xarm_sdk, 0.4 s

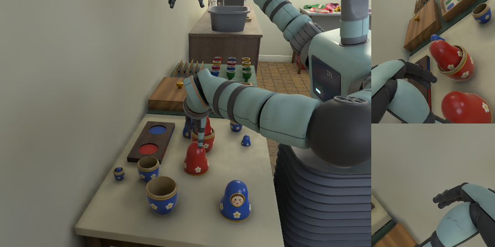R 533 -224 404, 0 0 -100, 100 0 0, 81, tips 13 -10 103, 18 89 104, 3 90 105. L 512 116 108, 0 0 -100, -26 97 0, 66, tips 12 0 104, 20 -78 105, 5 -79 106. Base. Camera 531 755 508, 1 -87 -49, -100 -1 -1
right.set_servo_cartesian([533.4, -224.2, 404.4, 179.9, -0.1, 90.0])
right.set_gripper_position(850)
right.move_thumb(12.6, -10.3, 103.3)
right.move_index(17.8, 89.0, 104.3)
right.move_middle(3.4, 89.6, 105.3)
left.set_servo_cartesian([512.1, 116.5, 108.4, -179.9, -0.3, -164.9])
left.set_gripper_position(691)
left.move_thumb(12.5, -0.1, 104.4)
left.move_index(20.3, -77.8, 105.2)
left.move_middle(5.1, -78.6, 105.6)
base.move(0.0, 0.0, 0.0)

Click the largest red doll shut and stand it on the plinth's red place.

right.set_servo_cartesian([533.4, -224.3, 404.3, 179.9, 0.0, 90.0])
left.set_servo_cartesian([510.7, 115.8, 76.0, -179.8, 0.2, -164.9])
left.set_gripper_position(694)
left.move_thumb(12.5, 0.0, 104.4)
left.move_index(20.3, -78.0, 105.2)
left.move_middle(5.0, -78.8, 105.6)
base.move(-0.1, 0.0, 0.0)
